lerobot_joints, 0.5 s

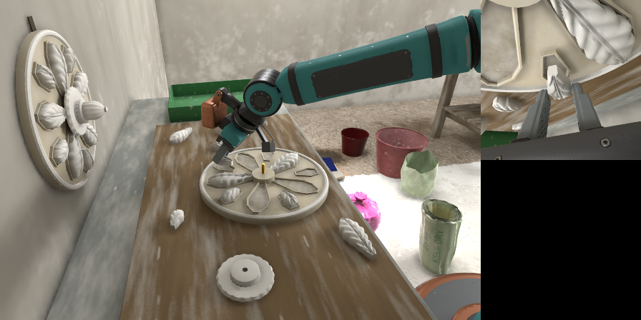R joints 19 5 103 -6 38 11, 779 -259 65, 51 -24 -83, 44 90 1, 29. Camera 700 495 488, 3 -86 -50, -100 -2 -4
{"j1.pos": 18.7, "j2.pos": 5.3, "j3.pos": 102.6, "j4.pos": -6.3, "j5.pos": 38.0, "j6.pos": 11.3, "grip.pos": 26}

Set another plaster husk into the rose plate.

{"j1.pos": 18.6, "j2.pos": 5.4, "j3.pos": 102.9, "j4.pos": -7.1, "j5.pos": 38.3, "j6.pos": 12.9, "grip.pos": 17}
